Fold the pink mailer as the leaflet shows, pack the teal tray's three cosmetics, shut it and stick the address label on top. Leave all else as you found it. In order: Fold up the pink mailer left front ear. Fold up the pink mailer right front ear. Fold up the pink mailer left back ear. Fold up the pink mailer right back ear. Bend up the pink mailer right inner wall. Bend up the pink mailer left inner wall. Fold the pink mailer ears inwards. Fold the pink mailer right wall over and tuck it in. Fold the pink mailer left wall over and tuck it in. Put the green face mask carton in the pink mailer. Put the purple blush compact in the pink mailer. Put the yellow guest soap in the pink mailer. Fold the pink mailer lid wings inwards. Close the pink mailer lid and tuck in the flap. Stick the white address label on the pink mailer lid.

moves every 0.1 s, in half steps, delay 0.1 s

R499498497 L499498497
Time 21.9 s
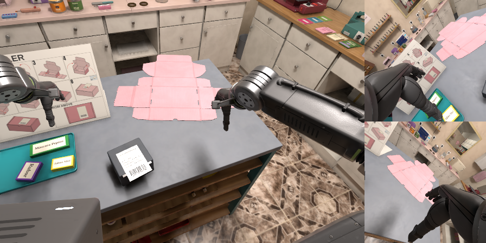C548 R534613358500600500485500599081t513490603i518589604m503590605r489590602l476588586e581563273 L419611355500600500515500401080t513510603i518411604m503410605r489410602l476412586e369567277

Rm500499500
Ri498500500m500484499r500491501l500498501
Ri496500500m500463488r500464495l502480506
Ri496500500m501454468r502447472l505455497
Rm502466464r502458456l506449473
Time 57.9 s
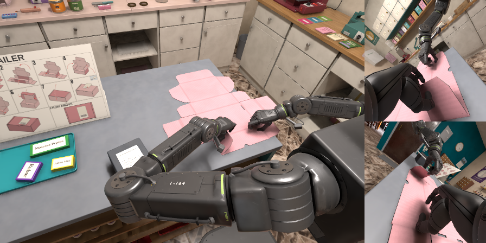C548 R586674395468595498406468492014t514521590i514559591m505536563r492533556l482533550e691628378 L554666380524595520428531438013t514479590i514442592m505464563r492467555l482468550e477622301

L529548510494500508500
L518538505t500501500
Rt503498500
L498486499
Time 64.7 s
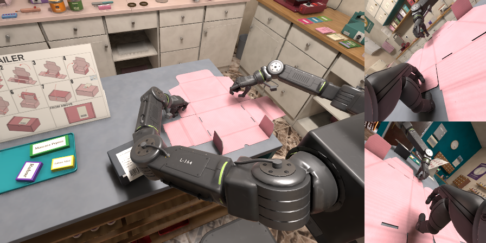C548 R570665440466594496406466492014t514521591i514559591m505536563r492533556l482533550e662627394 L507675418517598514426522436014t515479590i514442592m505464563r492467555l482468550e487624326

R480556518 Lt499501501
R493552507
R498536503
R500518500
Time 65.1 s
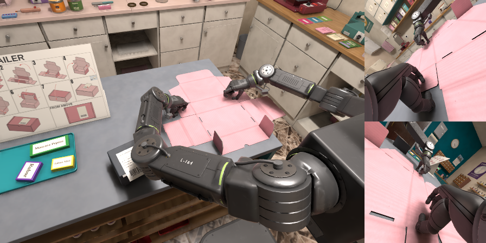C548 R566673443466594497406466492014t514521591i514559591m505537563r492533556l482533550e652630395 L507675418516598514426521436014t515479590i514442592m505464563r492467555l482468550e488624327

Lt499502501
Rt500498500
hold
Rt499497500 Lt499502502
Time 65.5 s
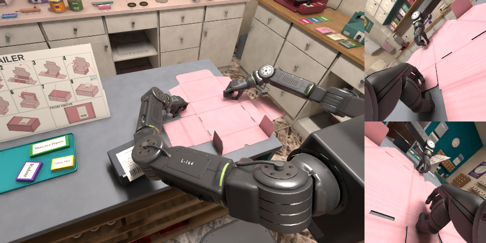C548 R566673443467594498406467493013t515522590i514559591m505537563r492533556l482533550e651630395 L507675418516598514426521436014t514479590i514442592m505464563r492467555l482468550e488624327

R498516496 L509506504
R495516497499500504500t499496501 L520504509
R495518497 L525504513
R497518498 L527504514t500502502e506498512
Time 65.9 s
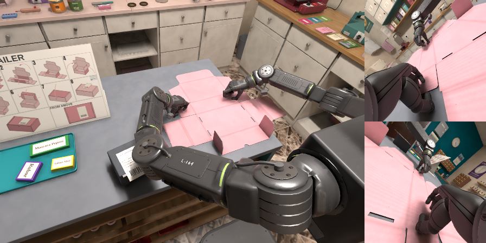C548 R566673443467594498406467493015t514520590i514559591m505537563r492533556l482533550e651630395 L508675418516598514426521436015t513480590i514442592m505464563r492467555l482468550e488624328

L522496510
Rt500499501 L520484509t501500501
Rt500500501 L519472508t502498500
L522460508t503496498
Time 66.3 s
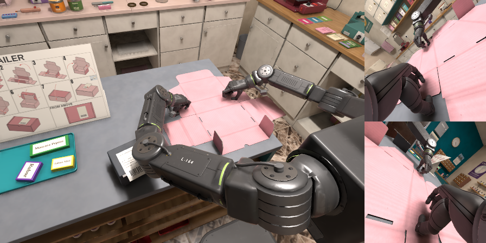C548 R565673443467595498406467493017t514518591i514559591m505537563r492533556l482533550e651630395 L510674419515598514426521436020t512485594i514442592m505464563r492467555l482468550e489623329

Rt500501500 L526452508t504493497
L531452512t504491496
Rt500501500 L534456514502500497500t505489495
L539460515507500490500t505488495
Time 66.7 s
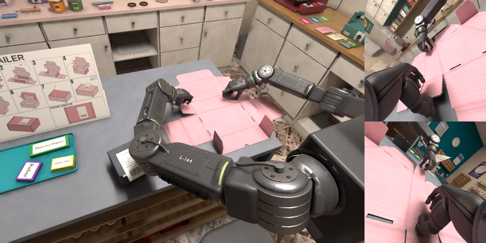C548 R565673443467595498406467493016t514519591i514559591m505537563r492533556l482533550e651630395 L512666420515598514426521436021t512487593i514442592m505464563r492467555l482468550e487620329

Rt500502500 L543468515513500482500t505488495
L545476516520500475500t504489497
L546488517520500475500t504492499
L545498516518500478500t503497502
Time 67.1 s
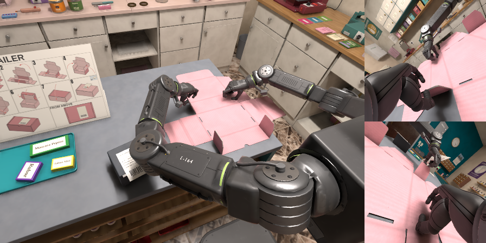C548 R566673443467594498406467493015t514520591i514559591m505537563r492533556l482533550e651630395 L519660423524595521428532438009t515475586i514442592m505464563r492467555l482468550e487620329

L546508517t501501503e514518507
Rt500501500 L548518519501500498500t500505504
L555524523494500508500t499505503
L564534527488500514500t499505502
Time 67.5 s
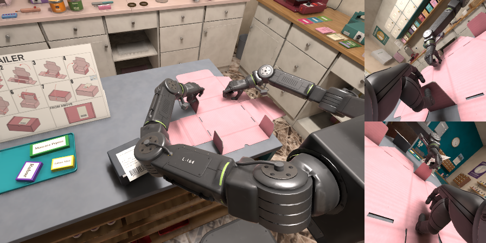C548 R566673443467594498406467493015t514520591i514559591m505537563r492533556l482533550e651630395 L526661426530592525430539440010t516475589i514442592m505464563r492467555l482468550e489624329

L564544527487500515500t499504502
L556550524488500514500t499503501
L544552518492500512500t499502501
L530550513494500508500
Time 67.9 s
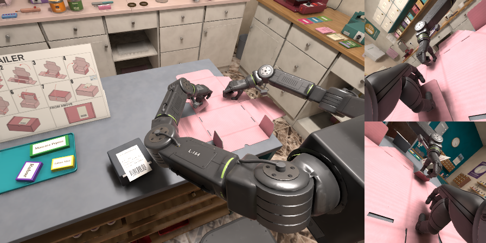C548 R566673443467594498406467493015t514520591i514559591m505537563r492533556l482533550e651630395 L535668430523596519427529438015t515480591i514442592m505464563r492467555l482468550e495624336

L517538507t499500500
hold
L498490499
R497516498 L488456496
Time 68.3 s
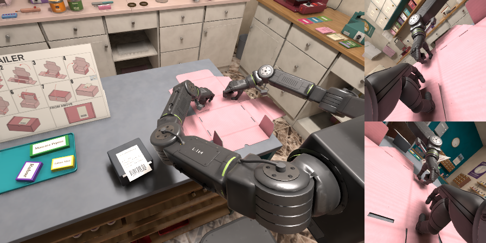C548 R566673443467594498406467493015t514520591i514559591m505537563r492533556l482533550e651630395 L538673431520596517427526437014t514480590i514442592m505464563r492467555l482468550e498625339

R499504497 L466432489
R504488498 L441424476e450460470
R523476506498500506500 L425432465
R546470515499500512500e532490503 L419434459
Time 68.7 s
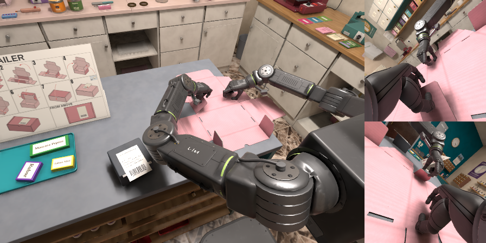C548 R566673443467594497406467493014t514521591i514559591m505537563r492533556l482533550e652630395 L532663429520597517427526437015t514480591i514442592m505464563r492467555l482468550e494621337

R569472523499500516500 L438444442t500499500
R587484529499500519500t500499500 L465454427502500497500
R594496533498500520500 L503474412503500495500
R591504534498500520500 L530492404505500493500
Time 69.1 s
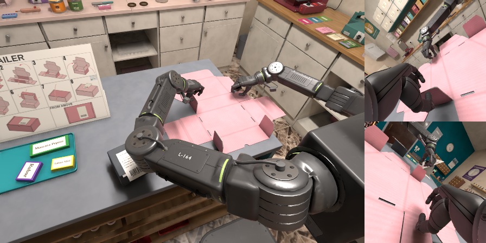C548 R577669448459591497409459493014t514521591i514559591m505537563r492533556l482533550e658629394 L523655420520596518427527437014t514480591i514442592m505464563r492467555l482468550e485617328

R579514530498500520500 L555516421505500493500
R562522523498500523500 L569538450504502491500
R541534514497500525500 L570558483503502492500e515532503
R523542506499500526500 L565572508503502492500e527538524
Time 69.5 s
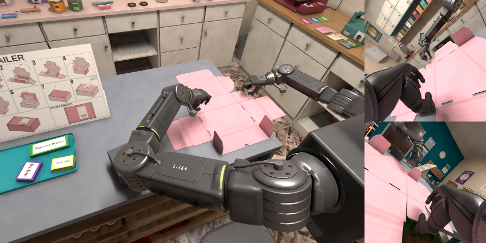C548 R589671453448585496415448493015t514520591i514559591m505536563r492533556l482533550e660631393 L531657409524595521428532438014t514480591i514442592m505464563r492467555l482468550e480618317

R508538498498500520500 L547572516503500495500
R502524497 L529566510
L515558503
L506552499
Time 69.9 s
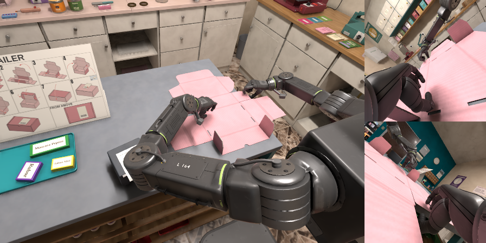C548 R590676454439579495421439494015t514520591i514559591m505537563r492533556l482533550e654633392 L539669411526594522429534439014t514480591i514442592m505464563r492467555l482468550e484624320

R501498496502500501500 L502540497
L501522498
Lt500501500
hold
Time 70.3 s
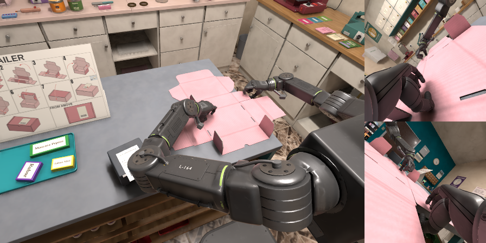C548 R590676453438579495422438494015t514520591i514559591m505537563r492533556l482533550e654633392 L539673411526594522429534439013t514478590i514442592m505464563r492467555l482468550e486627320

Lt501502500
Lt501503501
R492500497
R474498489 L506514499
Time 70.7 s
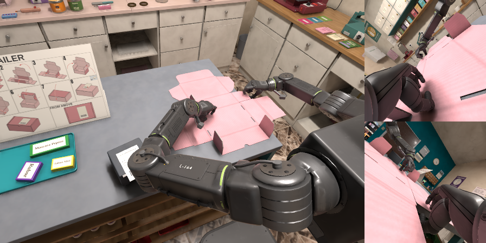C548 R590676453438579495422438494015t514520591i514559591m505537563r492533556l482533550e653633392 L539674411525594522429533438013t514478590i514442592m505464563r492467555l482468550e486627321

R458496483499500497500 L507514500t500504501
R463484484500500493500 L507514500
R475472490502500487500
R485460494503500482500
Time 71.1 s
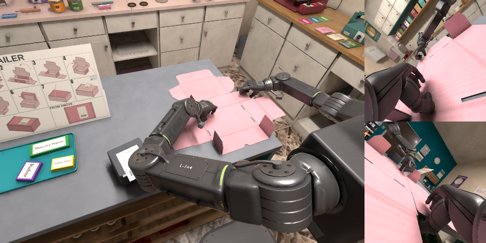C548 R585675451440580495420440494015t514520591i514559591m505537563r492533556l482533550e654635391 L539673412525594522429533438015t514480590i514442592m505464563r492467555l482468550e486627321

R486454495502500480500
R481452492502500477500e529468515
R474452489502500477500
R466454486500500478500 Lt501501501
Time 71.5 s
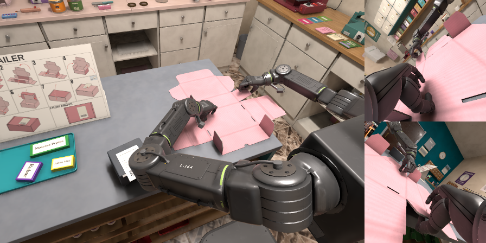C548 R583669450450587496413450493015t514520591i514559591m505537563r492533556l482533550e659632392 L540673412525594522428533438016t514481590i514442592m505464563r492467555l482468550e486627321

R460458484501500481500t500501499 Lt501500501
R454464483500500486500
R450474480501500491500 Lt501500500
R447486478500500493500
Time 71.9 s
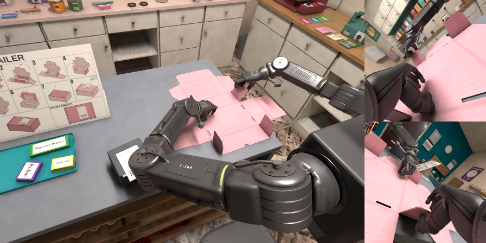C548 R577662448460591497409460493015t514520591i514559591m505537563r492533556l482533550e660627395 L539673412525594522428533438015t514480591i514442592m505464563r492467555l482468550e486627321

R444500476501500491500 Lt501500500
R436518473502500487500t500502499
R432534472501500484500
R436550473500500483500m501499499
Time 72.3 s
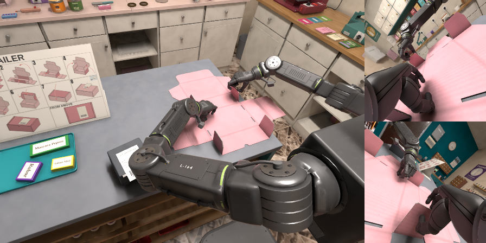C548 R567662444465594497407465492016t513519591i514559591m505538563r492533556l482533550e656626396 L539674412525594522428533438015t514480591i514442592m505464563r492467555l482468550e486627321

R449552479500500486500t501502499
R464550485502500490500e463504501
R478544490503500492500t501501500
R489530495
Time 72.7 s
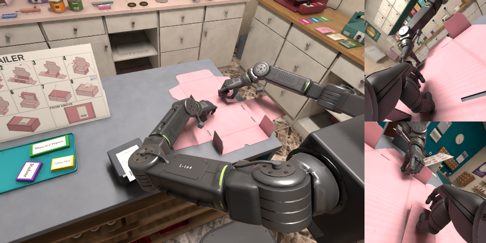C548 R559671440473596497404473492014t514521589i514559591m506537562r492533556l482533550e648627396 L539674412525594522429533438014t514480590i514442592m505464563r492467555l482468550e486627321

R497508498t501500501
R506472502
R519442508t501499502 L503510499
R544424521 L499496497
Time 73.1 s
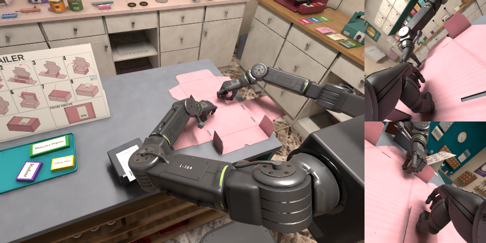C548 R559671440474597498404474492014t514522590i514559591m506537562r492533556l482533550e647627397 L539674412525594522429533438014t514480590i514442592m505464563r492467555l482468550e486627321

R569424526t500499501 L509480497
R586436520 L543468505
R595446503498500499500 L581464512
R602464476e593480484 L614474518e529490557
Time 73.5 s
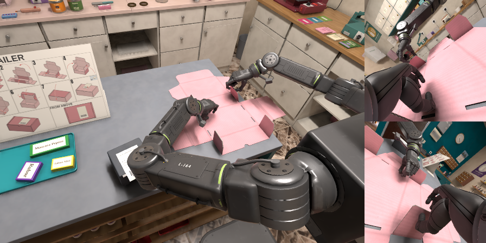C548 R570659444474597498404474492015t515521591i514559591m506537562r492533556l482533550e656622398 L542671412526594522429534439015t515480591i514442592m505464563r492467555l482468550e486626321

R606482456 L627486520t499500500
R612504451 L628496518
R618524460 L615504516
R622538475499498502500 L590512511
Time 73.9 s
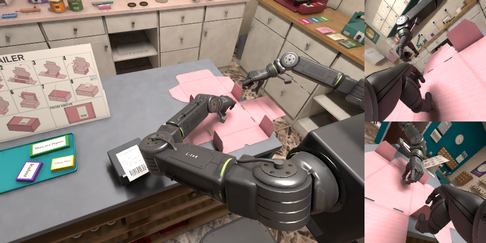C548 R587657438475597498404474493015t515520591i514559591m506537562r492533556l482533550e673620394 L562669416526594522429534439015t514480591i514442592m505464563r492467555l482468550e491625331

R626550490499498504500 L561522506
R626556500498498506500 L533530501
R623556505498500506500 L514532500
R608554506498500506500 L504524498
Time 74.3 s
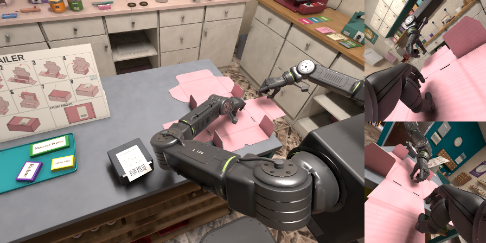C548 R607665437472596498404472492015t515520591i514559591m506537562r492533556l482533550e686621386 L572673417526594522429534439015t514480591i514442592m505464563r492467555l482468550e498628336

R585550503499500504500e523508477
R553546500e511508488
R529538500e501508496 Lt501500500
R509524501500500500500e496504502
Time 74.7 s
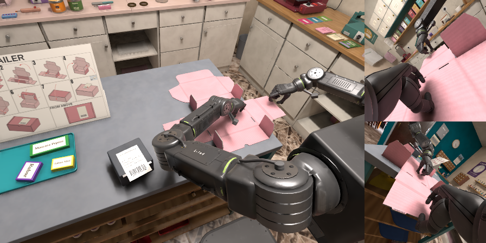C548 R620673438469595497405469492015t515520591i514559591m506537562r492533556l482533550e691622381 L573673417526594522429534439014t513480590i514442592m505464563r492467555l482468550e499629337

Re497504501 Lt501500500
R498504499 Lt501500500
hold
hold
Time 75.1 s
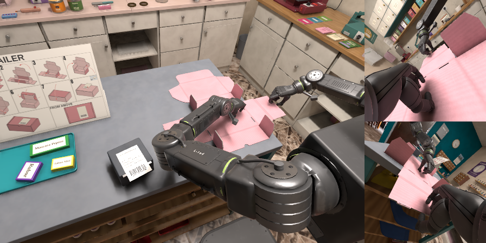C548 R621675438469595497405469492015t515520591i514559591m506537562r492533556l482533550e691623381 L572674417525594522429533438014t514479590i514442592m505464563r492467555l482468550e499629337

R492500494 L506514499
R482500490 L512516501
R478498490 Lt501501501
R480498491
R485494494t500502498 Lt502500500
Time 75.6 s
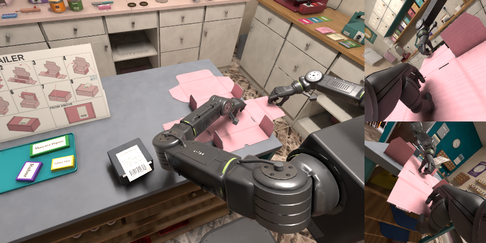C548 R619675437470595498405469492017t514519592i514559591m506537562r492533556l482533550e691623381 L573674418525594522428533438015t513480591i514442592m505464563r492467555l482468550e499629337

R489488495
R489478495 Lt503499499
R486468495t502505497
R482460495
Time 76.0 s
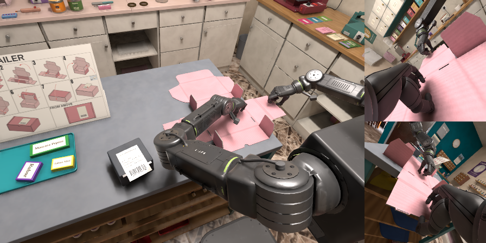C548 R619673436469595498405469492018t512517592i514559591m506537562r492533556l482533550e692623381 L574674418525595521428533438015t513481591i514442592m505464563r492467555l482468550e500629338

R478456492t503506497
R480466494t503507497 Lt503498499
R483482493t503507498 Lt504498499
Rt503507498
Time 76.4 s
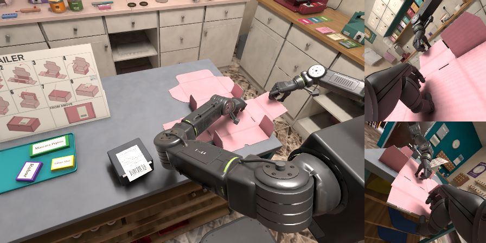C548 R617667436470595498405470492017t513518590i514559591m506537562r492533556l482533550e693620381 L574674418524595521428533438015t513480591i514442592m505464563r492467555l482468550e500629338

Rt503507499
hold
hold
Rt503507500
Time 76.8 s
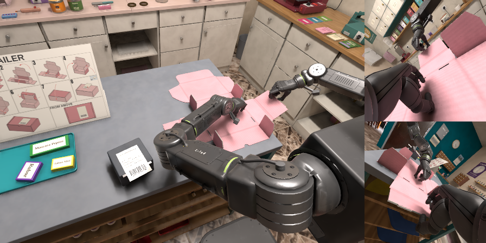C548 R617666436470595498405469492016t513520589i514559591m506537562r492533556l482533550e693620381 L574674418524595521428533439015t513480591i514442592m505464563r492467555l482468550e500629338

R485496494 Lt504498499
R475482490 L505514496
R467470487t504507500 Lt505498499
R461466485
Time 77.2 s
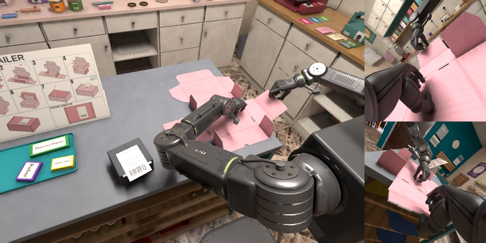C548 R616664435470595498405469492015t513520589i514559591m506537562r492533556l482533550e693619382 L574674418524595521428533439014t513480590i514442592m505464563r492467555l482468550e500629338

R458468483499500504500
R455472481498500513500
R458474480499500519500t501502500
R456484479498500520500
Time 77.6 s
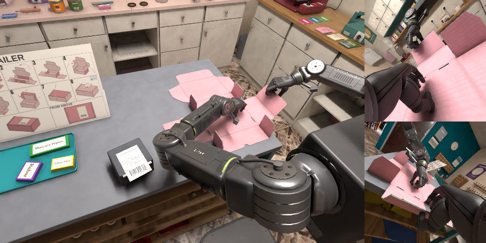C548 R609659433466594497406466492013t516522590i514559591m506537562r492534556l482533550e693619382 L573674418525594522428533439013t514479590i514442592m505464563r492467555l482468550e500629338

R456498479t500503500r500500499e488512504 Lt504500501
R456510479499500502500e484506509
R472514488500500493500
R500512500502502487500m499499500
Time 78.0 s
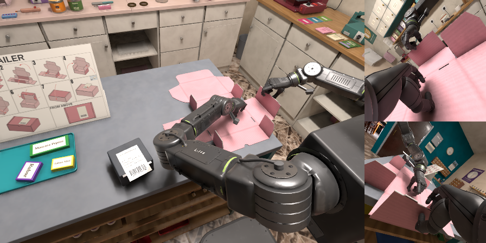C548 R602658430461592497408461492015t515520591i514559591m506537563r492534555l482533550e692620382 L574674418525594522428533439014t514479591i514442592m505464563r492467555l482468550e500629338

R533512513500502486500t500504498m499499500
R555518523501500488500 Lt504500500
R565518526501500488500t500502499
R565510526502500487500t500500499
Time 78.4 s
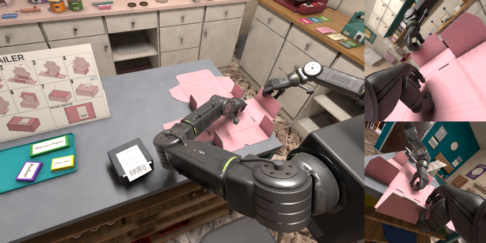C548 R607661432468595497406468492012t515523590i514559591m505536562r492534555l482533550e692619383 L574674418525594522428533439014t514479590i514442592m505464563r492467555l482468550e500629338

R550492520502500487500 L501504496
R525474510t499498500 L497488493
R489466495t499498501 L480474486t504501500
R452468479499500502500t500498501 L448462474501498498500
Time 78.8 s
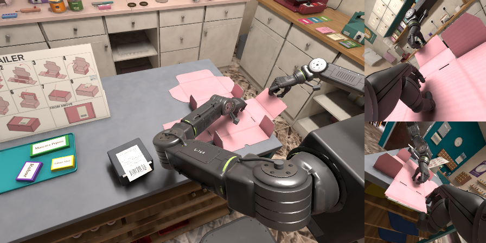C548 R615659435474596498404473492013t514522590i514559591m505536562r492534555l482533550e694617382 L574673418525594521428533439014t517479590i514442592m505464563r492467555l482468550e500629337

R419480463500500507500t500498501e479506517 L415464461499500502500t499501500
R394500453499500509500 L390476451498500503500t497500500e430464439
R384520449500500510500 L377490446495500504500t497500500
R383536448499500509500 L371496445494500505500t498500500
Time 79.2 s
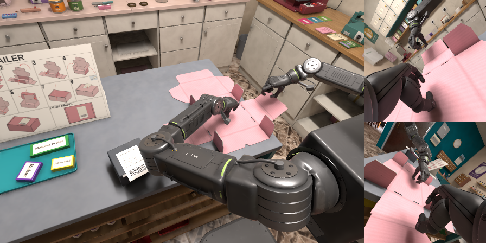C548 R602657430471596497405471492015t514520591i514559591m505536562r492534555l482533550e691617384 L560668412524595521428532438014t516480590i514442592m505464563r492467555l482468550e491625331

R386546448500500507500 L369500443494500505500
R393554450500500507500 L367502442494502505500t499500500
R408554458 L366502441495502507500
R428554467 L366504441493502507500
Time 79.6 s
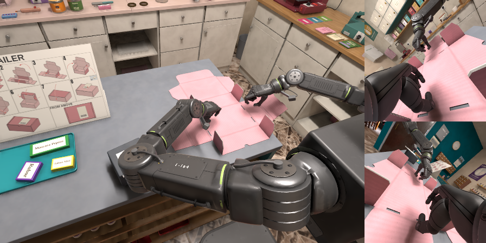C548 R584665422467594497406467492015t514520591i514559591m505536562r492534555l482533550e683624387 L539668403522596518428528437014t514480590i514442592m505464563r492467555l482468550e481621317

R453550477 L367502442493500507500
R476548486 L367504442494500505500e475474434
R490538493 L372504446495500507500e479474439
L377508446e485480448
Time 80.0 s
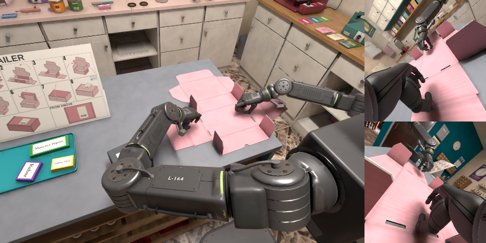C548 R576673419466594497406466492015t514520591i514559591m505536562r492534555l482533550e676630388 L517669394518597515427524436014t514480590i514442592m505464563r492467555l482468550e476618304

L391512454498500503500e490488462
L410522462
L435528474
L463532484
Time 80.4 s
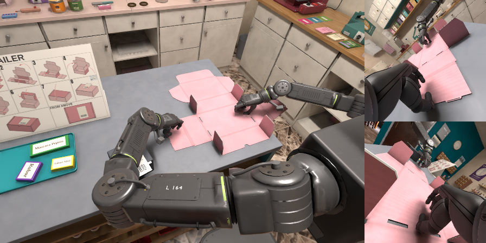C548 R576673419467594498406467492014t514521590i514559591m505536562r492534555l482533550e675630388 L500672386517598514426522436014t514480590i514442592m505464563r492467555l482468550e474615297

Rt500499500 L481528492499500502500
hold
hold
hold
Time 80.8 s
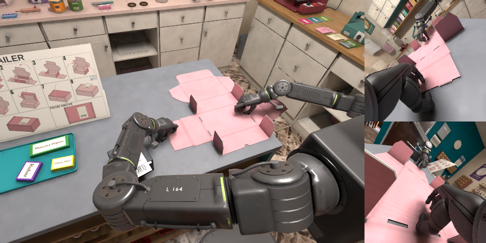C548 R576673419468595498406468492014t514521590i514559591m505536562r492534555l482533550e675630388 L496675385516598514426522436013t514479590i514442592m505464563r492467555l482468550e474616296

L502504501
Lt500502501
Rt501498501 L503504502
R496514495499500504500 L511504505
R493516493 L519502511500502500500t500502502
R493518493 L525502513t500502502
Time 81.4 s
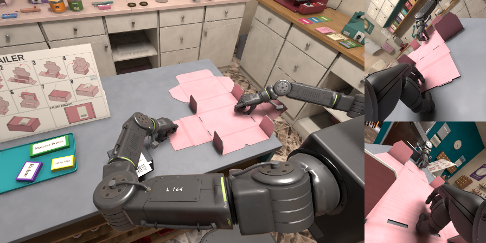C548 R576673419467595498406467492015t514520590i514559591m505536562r492534555l482533550e675630388 L496675385516598514426521436014t514479590i514442592m505464563r492467555l482468550e474616296

L524502512
L517496507
L511490505
L511482505t502498500
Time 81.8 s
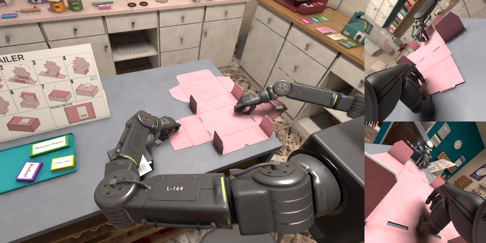C548 R575673418468595498406468492016t513519591i514559591m505536562r492534555l482533550e675630388 L499675386515598514425520437017t513483592i514442592m505464563r492467555l482468550e474616297

Rt503501500 L511472505t503496499
L515460506t503495498
L520452509t503493497
Rt503502500 L526450511t503492496
